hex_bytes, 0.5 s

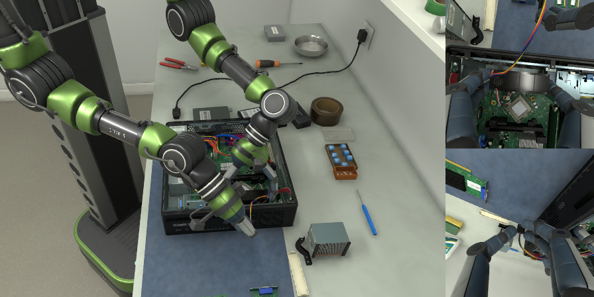R 53 668 422, 42 91 5, -52 19 84, 8, tips 0 -13 145, 12 11 146, -12 13 146. L 69 695 534, 4 90 -42, -100 0 -9, 81, tips 0 49 145, 12 -50 147, -12 -50 147. Camera 1578, 0 70 71, 100 0 0

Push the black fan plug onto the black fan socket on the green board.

82681F84F800800800F3C8008008008008008008008008007D580C8548078028067848008008008007E980A8007E9809
